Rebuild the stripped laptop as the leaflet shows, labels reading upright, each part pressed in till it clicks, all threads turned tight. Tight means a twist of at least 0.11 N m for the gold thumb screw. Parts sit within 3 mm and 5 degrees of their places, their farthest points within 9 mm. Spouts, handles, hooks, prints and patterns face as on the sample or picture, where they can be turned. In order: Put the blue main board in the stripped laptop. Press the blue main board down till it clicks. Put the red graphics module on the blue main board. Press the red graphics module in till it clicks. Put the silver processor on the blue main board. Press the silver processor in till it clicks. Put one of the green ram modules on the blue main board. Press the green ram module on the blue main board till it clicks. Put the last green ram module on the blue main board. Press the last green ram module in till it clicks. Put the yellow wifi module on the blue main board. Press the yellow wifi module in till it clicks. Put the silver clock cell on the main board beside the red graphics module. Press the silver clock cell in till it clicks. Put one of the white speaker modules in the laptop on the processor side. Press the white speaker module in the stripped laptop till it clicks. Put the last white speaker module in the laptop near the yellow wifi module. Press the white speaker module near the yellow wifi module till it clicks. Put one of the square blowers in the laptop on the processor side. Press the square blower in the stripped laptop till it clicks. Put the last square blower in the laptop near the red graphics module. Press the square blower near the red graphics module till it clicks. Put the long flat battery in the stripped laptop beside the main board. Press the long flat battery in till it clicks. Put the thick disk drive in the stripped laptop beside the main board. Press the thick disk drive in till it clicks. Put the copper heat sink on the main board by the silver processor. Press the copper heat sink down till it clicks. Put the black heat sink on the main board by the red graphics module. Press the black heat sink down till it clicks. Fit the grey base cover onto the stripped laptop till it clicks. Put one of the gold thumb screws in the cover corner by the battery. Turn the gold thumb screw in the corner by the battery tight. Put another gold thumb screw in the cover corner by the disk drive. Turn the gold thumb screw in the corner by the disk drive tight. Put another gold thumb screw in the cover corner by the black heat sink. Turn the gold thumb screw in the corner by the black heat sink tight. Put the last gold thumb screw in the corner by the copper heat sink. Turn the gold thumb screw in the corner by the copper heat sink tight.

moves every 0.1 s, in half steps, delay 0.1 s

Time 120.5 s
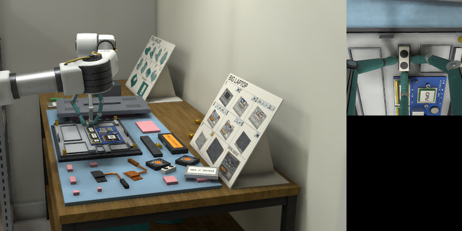C515 R423626687500600501597500477030t500479700i518510700m482511700e442564601

R497480501
R497464501t500503500i498499500m504498499
R495466507t500505500i496498500m505497499
R494480515t500505500i496498500m505497500
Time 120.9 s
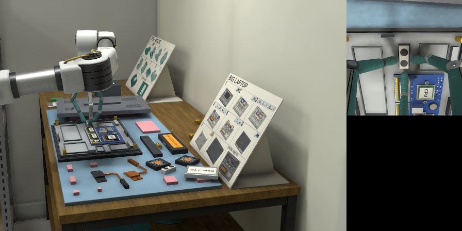C515 R423622687500600501597500477024t500482700i517509699m485509699e442561601

R492494520t500505500i496498500m504498500
R492498520t500505500i496498500m504498500
Rt500505500i496498500m504497500
R497500507t500505500i496498500m504497500
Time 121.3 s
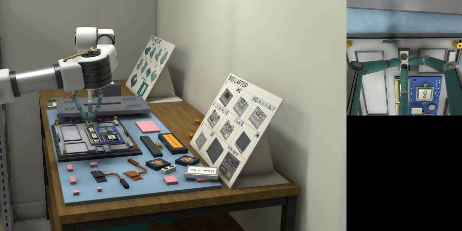C515 R422621690500600501597500477013t500488700i512507699m489507699e441561604

R497502503i496498500m503498500
R497504501t500506498i492496497m508496497
R498506499t500501500i499499500m501500500
R498508499t500499501i500500501
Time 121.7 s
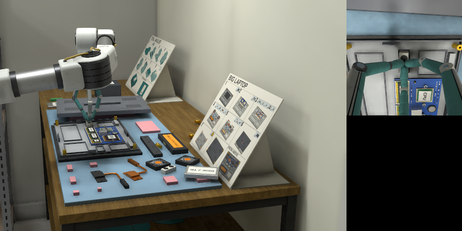C515 R422622691500600501597500477000t500494699i506504698m495503698e441561604

R497514501t500498501
R497520501
R497528501
R497536501
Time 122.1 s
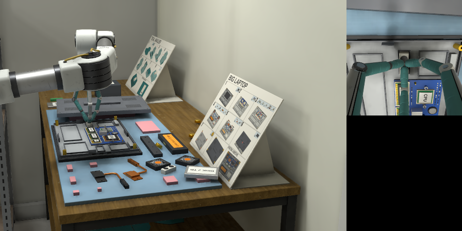C515 R422623691500600501597500477004t500492699i507505699m493504699e441562604

R499536502
R499534502t500499500i500499500
R499520502t500505498i492494497m507495497
R499506502t500513495i483489493m516490493
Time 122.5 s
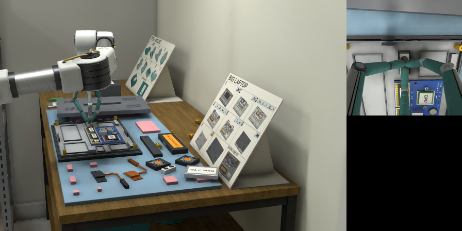C515 R422624691500600502597500477004t500493698i507505698m493505698e441563604

R499502502t500521491i473484487m526484487
Rt500523490i471483484m529483484
hold
Ri473484485m527484485
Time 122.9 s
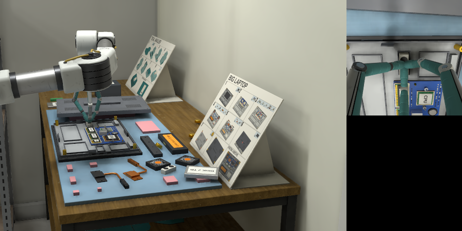C515 R422624691500600501597500477000t500496697i504502697m496502697e441563605

Rt500521491i474485486m526485486
R498498499t500520492m526485487
R499490497t500512495i484490492m517491492
R502480494t500495500i501500499m499501499
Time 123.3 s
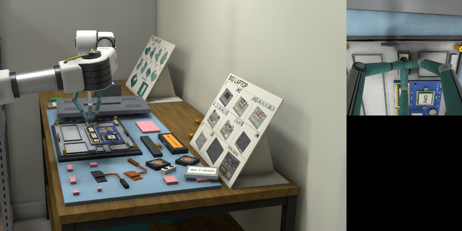C515 R422624691500600501597500477000t500496697i504502697m496502697e441562604

R513470479t500484502i513507502m487508502
R529470460t500484502i514508502m486508502
R549478435t500489502
R562488419i505503501
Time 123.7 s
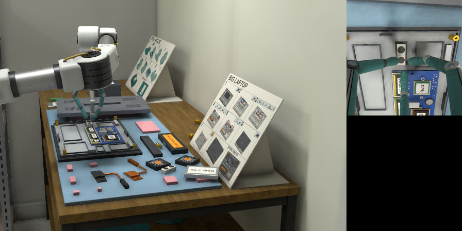C515 R427619684500600501597500477028t500479699i517510699m483510699e442561597

R569496407e513504402
R573498402e508504398
R574498398
R576498399
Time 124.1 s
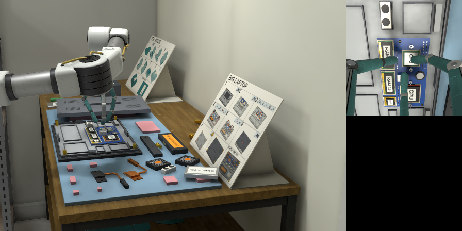C515 R439619669500600501597500477030t500478699i519510699m482510699e444561583

R576500401
R576500401
R576498401
R576498399
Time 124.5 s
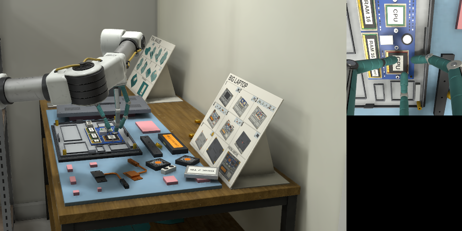C515 R453619650500600501597500477030t500478699i519510699m482510699e443563565

R576498401
R574498400
R574498400498498499500e478504431
R576498401e478502440
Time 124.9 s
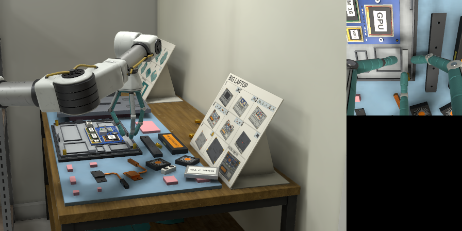C515 R467619631500600501597501477030t500478699i519510699m482510699e439565550

R576496401e478500446
R576498401
R574498398
R574498400
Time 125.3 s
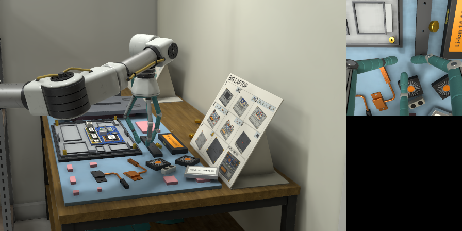C515 R481619613500600501598500478030t500478699i519510699m482510699e435565539

R571498406
R563496415
R552498428
R542498443
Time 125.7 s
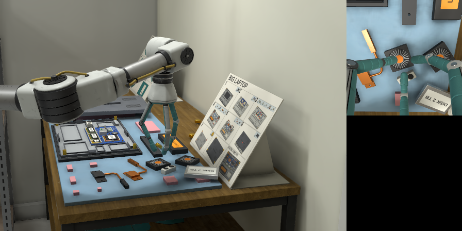C515 R495619594499600501598501478030t500478699i519510699m482510699e432565533

R531500460
R518500475
R509500488
hold
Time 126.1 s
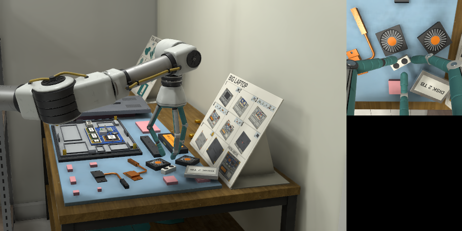C515 R499619588500600501598500478030t500478699i519510699m482510699e432565532

R498498499
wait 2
R497506501
R497516501
R496526500
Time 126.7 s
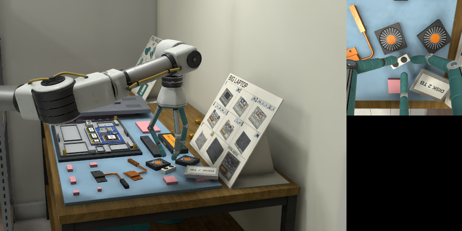C515 R500620588500600500598500478030t500478699i519510699m482510699e432566532

R496532500
R496530500
R497528501t500502500i498499500m502499500
R497520501t500505500i496498500m503498500
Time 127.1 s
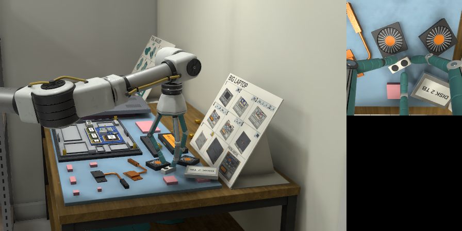C515 R499626588500600500598500478030t500478699i519510699m482510699e431568531

R497512501i496498500m503498500
R497504501t500505500i496498500m503498500
Rt500505500i499500500m503498500
Rt500502499i497499499m502499499
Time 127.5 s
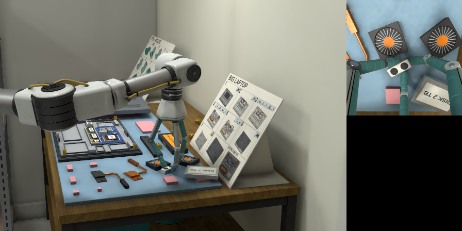C515 R499629588500600500598500478022t500483700i515509700m484509699e431569531

Rt500505498i492495497m507496497
Rt500506498i491494497m508495497
Rt500506498m508495498
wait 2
R497490501
R497482503
R494466504
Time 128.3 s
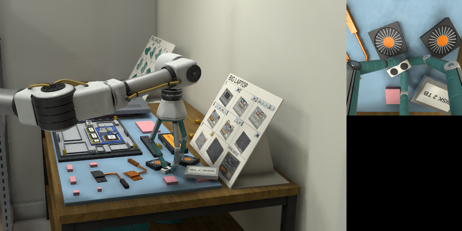C515 R499628587500600500598500478020t500485699i514508699m486508699e431569531

R491454507
R474446518498494499500e500476504
R454450529498486499500
R430462548500474500500
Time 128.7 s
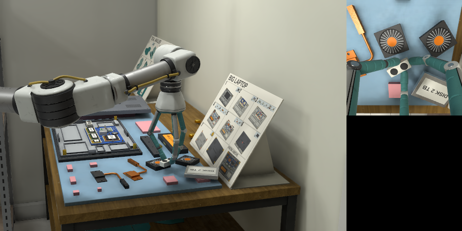C515 R498622589500600500598500479020t500485699i514508699m486508699e431566531

R413478558500462500500
R400490568499450502500
R392496572499442502500
R387498574501440503500
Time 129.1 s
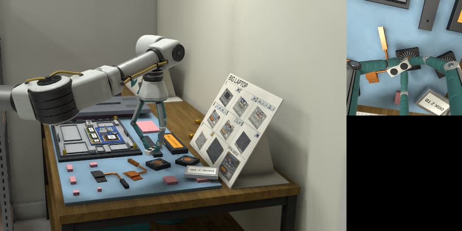C515 R484617598501600500600499500020t500485699i514508699m486508699e430565530

R387498574502438501500
R389498575501438503500e511500517
R391498575499438502500e515496527
R397498571499442502500
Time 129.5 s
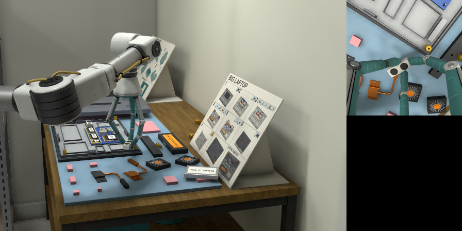C515 R464617612501600500592499538020t500485699i514508699m486508699e431565532

R403498565500446500500
R417500553502456501500
R434504543501468503500i492496498m508494497
R457508528501482503500
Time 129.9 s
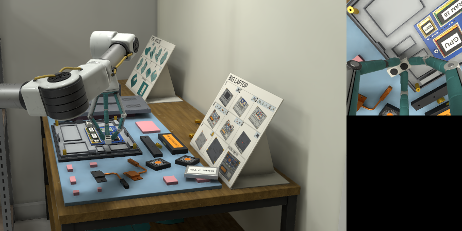C515 R447618624501600500574499567020t500485699i514508699m486508699e435564538

R474512518
R486510508
hold
R497498501500500500500
